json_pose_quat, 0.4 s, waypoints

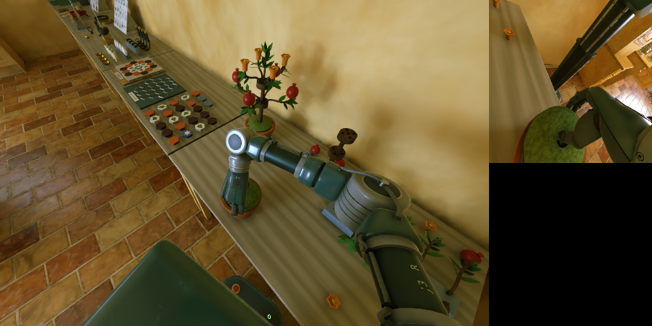R 323 196 957, 6 3 -100, -93 -37 -7, 42, tips 15 18 124, 24 75 125, 6 74 126, -10 41 58, -21 40 53. Base. Camera 116 42 1512, 50 34 -79, 56 -83 0
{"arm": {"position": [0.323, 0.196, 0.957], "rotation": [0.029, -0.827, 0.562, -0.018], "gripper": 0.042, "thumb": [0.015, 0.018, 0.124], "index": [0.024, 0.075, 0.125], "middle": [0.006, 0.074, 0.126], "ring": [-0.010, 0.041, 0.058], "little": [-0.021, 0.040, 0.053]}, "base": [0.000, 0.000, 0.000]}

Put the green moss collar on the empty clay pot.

{"arm": {"position": [0.327, 0.213, 0.958], "rotation": [0.022, -0.827, 0.562, -0.015], "gripper": 0.027, "thumb": [0.016, 0.033, 0.122], "index": [0.023, 0.068, 0.124], "middle": [0.006, 0.065, 0.123], "ring": [-0.010, 0.041, 0.057], "little": [-0.021, 0.040, 0.052]}}
